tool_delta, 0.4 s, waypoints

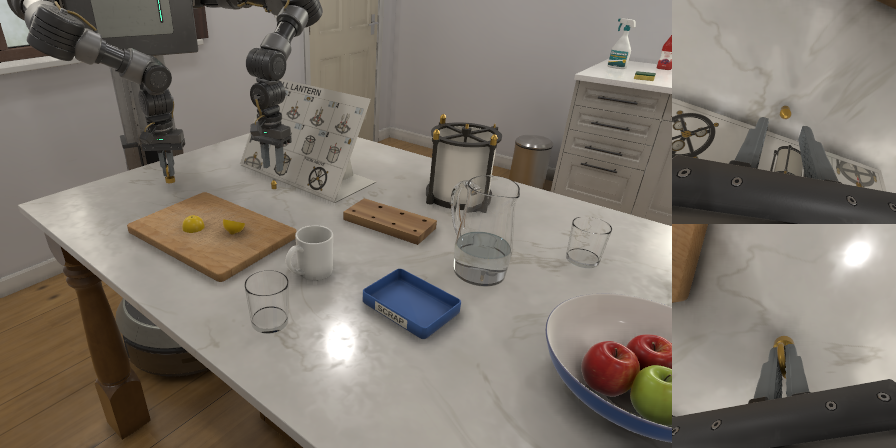R -494 569 1348, 0 100 0, -100 0 -7, 7. L -184 547 1342, 0 100 1, -84 0 54, 38. Base. Camera 622, 0 48 87, 100 0 0

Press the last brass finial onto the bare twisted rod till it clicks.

R499500500499500501494 L500501510500500500500 B500500500
